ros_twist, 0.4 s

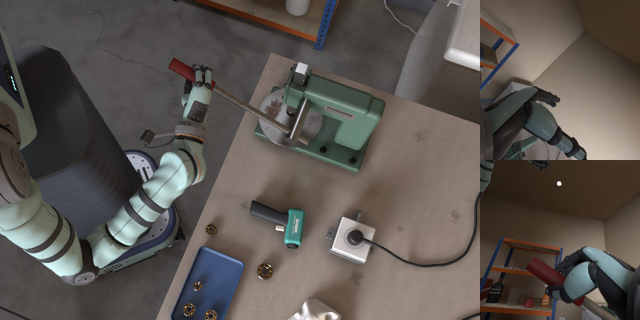R 393 -99 313, 23 90 -37, 66 14 74, 17, tips 13 21 105, 18 51 105, 3 50 104. L 334 15 792, 30 -95 3, -95 -30 13, 81, tips 13 10 103, 18 -89 104, 3 -89 105. Camera 281 -597 1230, 13 30 -95, 92 -40 0

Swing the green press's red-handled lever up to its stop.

right_twist: {linear: {x: 0.076, y: -0.077, z: 0.149}, angular: {x: 0.50, y: 0.48, z: -0.02}}
right_gripper: {position: 0.002}
right_thumb: {thumb_x: 0.000, thumb_y: 0.000, thumb_z: 0.000}
right_index: {index_x: 0.000, index_y: 0.000, index_z: 0.000}
right_middle: {middle_x: 0.000, middle_y: 0.000, middle_z: 0.000}
left_twist: {linear: {x: 0.000, y: 0.000, z: 0.000}, angular: {x: 0.00, y: 0.00, z: 0.00}}
left_gripper: {position: 0.081}
left_thumb: {thumb_x: 0.000, thumb_y: 0.000, thumb_z: 0.000}
left_index: {index_x: 0.000, index_y: 0.000, index_z: 0.000}
left_middle: {middle_x: 0.000, middle_y: 0.000, middle_z: 0.000}
